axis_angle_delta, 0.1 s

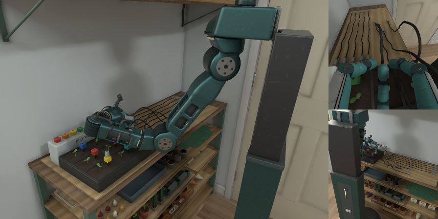R 456 3 988, -23 -83 -51, -73 49 -47, 22, tips 0 -23 153, 19 11 153, 11 -6 131. Base. Camera -101 779 1476, 41 -82 -41, -89 -46 3

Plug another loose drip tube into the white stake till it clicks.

position: 0.0 0.0 0.0; gripper: 1.8; thumb: 0.0 0.4 0.0; index: -0.5 -0.3 0.0; middle: -0.1 0.0 0.0
base: 0.0 0.0 0.0
